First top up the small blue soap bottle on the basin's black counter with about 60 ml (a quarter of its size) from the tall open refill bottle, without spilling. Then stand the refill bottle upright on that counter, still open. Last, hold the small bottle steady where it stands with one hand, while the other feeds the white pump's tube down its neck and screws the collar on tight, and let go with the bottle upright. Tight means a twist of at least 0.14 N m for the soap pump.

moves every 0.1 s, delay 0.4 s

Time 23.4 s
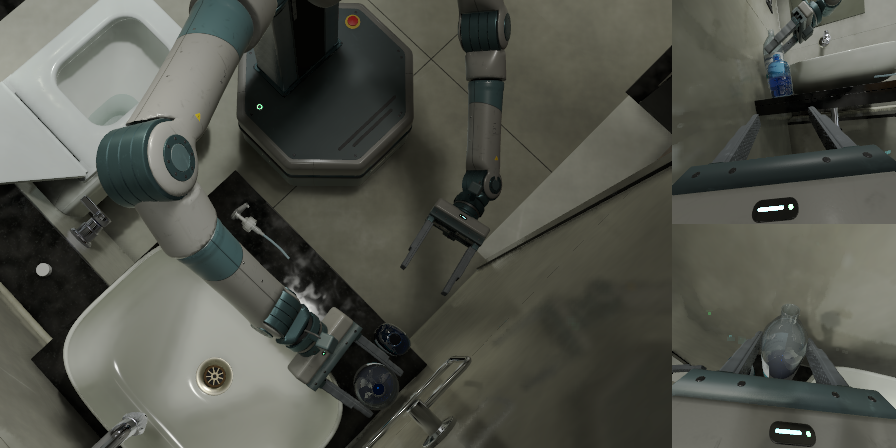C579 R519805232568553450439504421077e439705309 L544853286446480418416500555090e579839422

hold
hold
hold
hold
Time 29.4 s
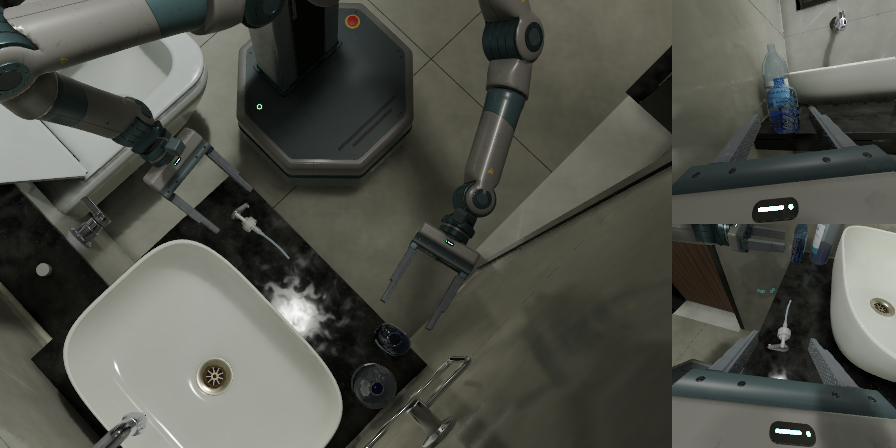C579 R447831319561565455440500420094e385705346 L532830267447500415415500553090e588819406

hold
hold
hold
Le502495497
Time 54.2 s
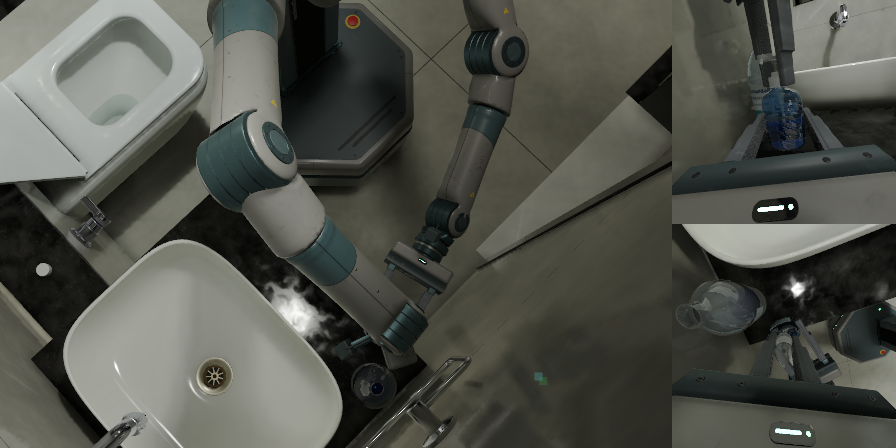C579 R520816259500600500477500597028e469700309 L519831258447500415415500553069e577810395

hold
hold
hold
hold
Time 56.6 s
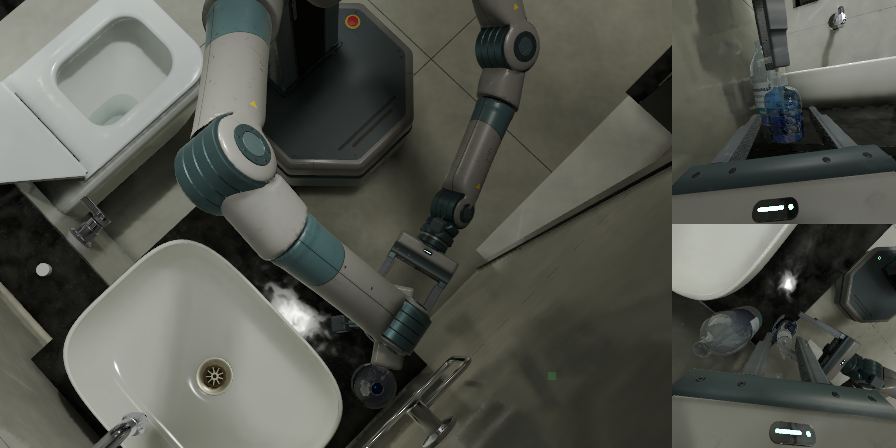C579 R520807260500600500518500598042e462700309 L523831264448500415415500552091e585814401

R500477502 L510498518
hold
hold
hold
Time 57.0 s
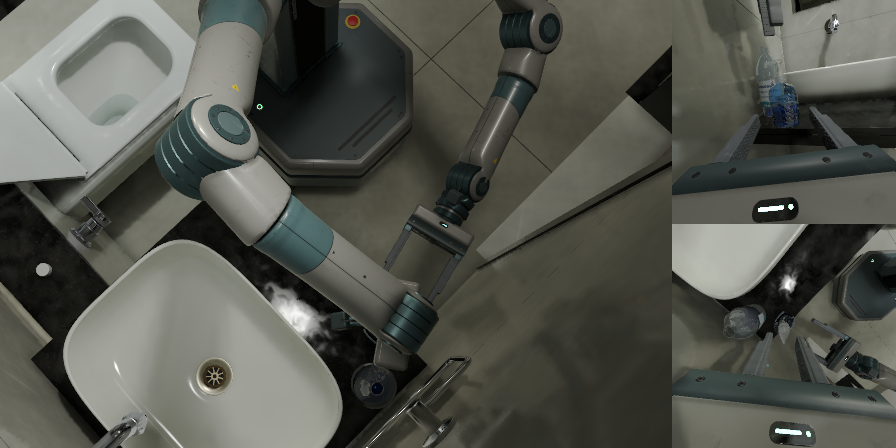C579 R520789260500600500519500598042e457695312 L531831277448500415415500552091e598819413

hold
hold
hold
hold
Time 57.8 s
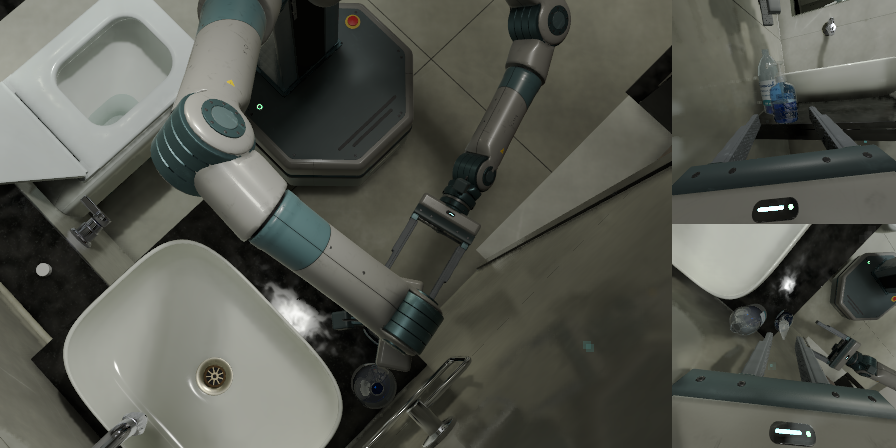C579 R520784260500600500519500598042e456694313 L533831281448500415415500552091e602820416

hold
hold
hold
hold
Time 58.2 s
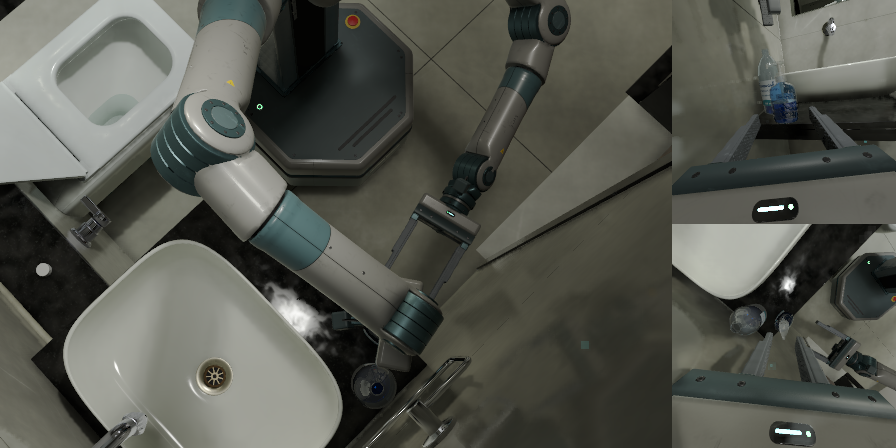C579 R520784260500600500518500598042e456694313 L533831281448500415415500552091e602820416

hold
hold
hold
hold
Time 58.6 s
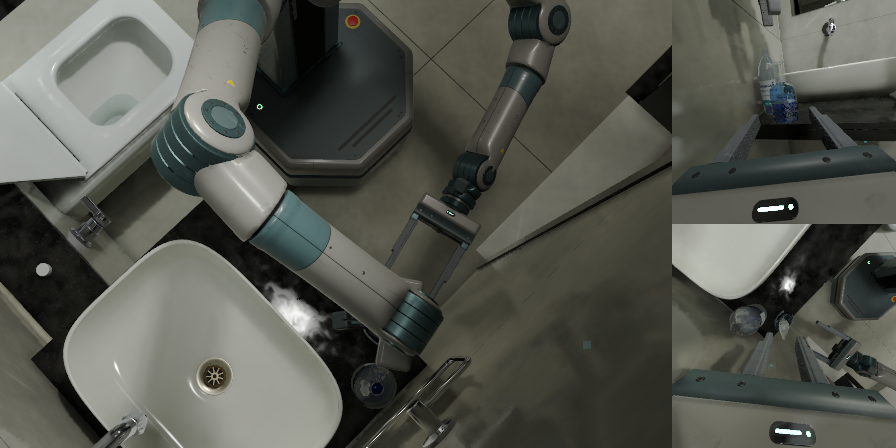C579 R520784260500600500519500598042e456694313 L533830281448500415415500552091e602820417

hold
hold
hold
hold
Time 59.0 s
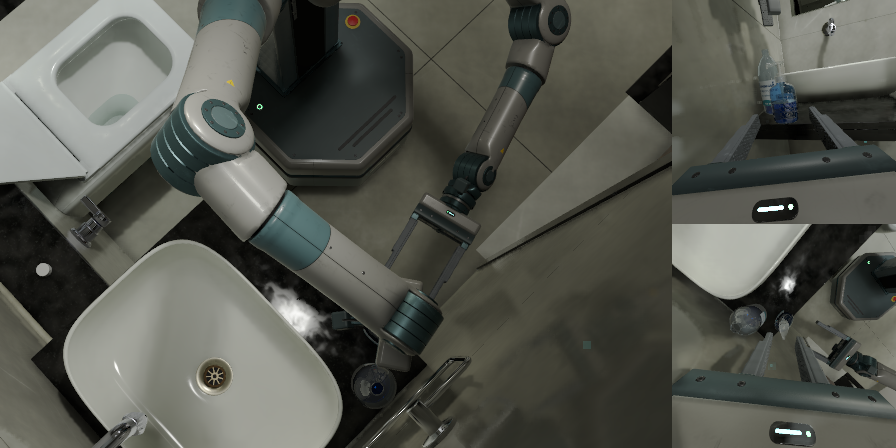C579 R520784260500600500519500598042e456694313 L533830281448500415415500552091e602820417

hold
hold
hold
hold
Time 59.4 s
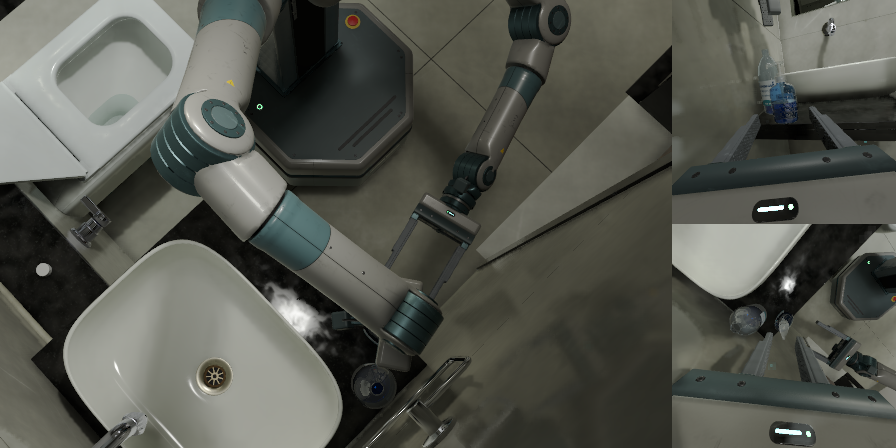C579 R520784260500600500519500598042e456694313 L533830281448500415415500552091e602820417

done
